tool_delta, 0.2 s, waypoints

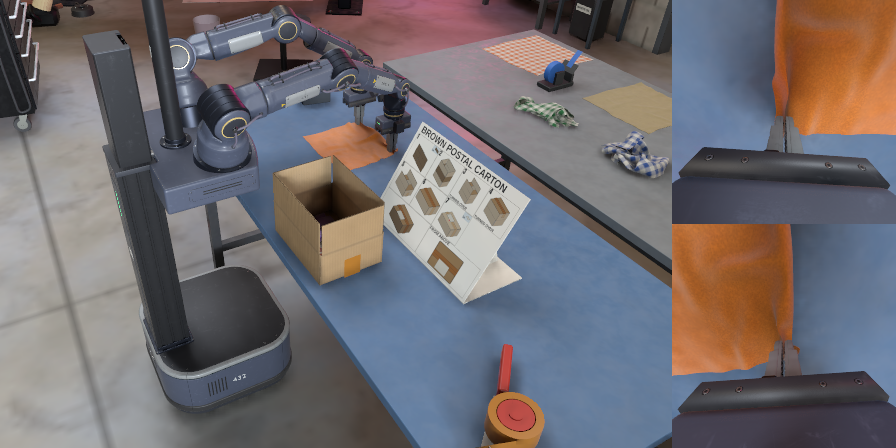R 194 1068 1806, 0 100 0, 88 0 48, 2. L 90 1067 1994, 1 100 0, -88 1 -47, 2. Base. Camera 1083, 0 61 79, 100 -1 0

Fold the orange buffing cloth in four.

R500501503500500500510 L500499503500500500510 B500500500
